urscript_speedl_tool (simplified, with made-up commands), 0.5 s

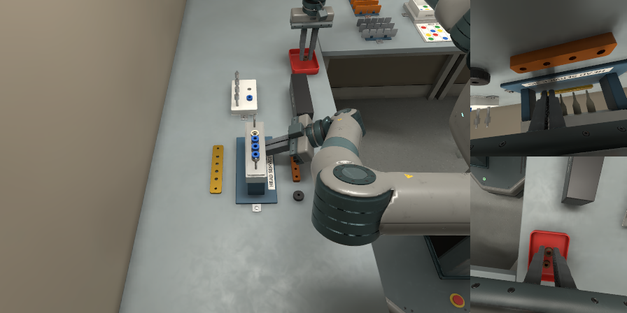R 215 673 953, 0 100 0, -100 0 1, 19. L 21 699 550, -85 50 13, -15 0 -99, 4. Base. Camera 729, -4 79 61, 100 5 0

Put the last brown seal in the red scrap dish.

right: speedl(in_tool([-0.005, 0.000, 0.065, 0.00, 0.00, 0.00]), a=5)
right: rq_move(255)
left: speedl(in_tool([0.000, -0.001, -0.001, 0.00, 0.00, 0.00]), a=5)
left: rq_move(224)
set_base([0.000, 0.000, 0.000])
